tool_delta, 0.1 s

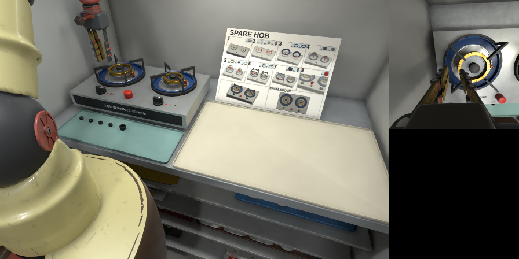R -397 413 967, -1 100 -1, 95 1 -32, 30. Base. Camera 1381, -1 66 75, 100 1 0

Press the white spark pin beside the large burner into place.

R501496503
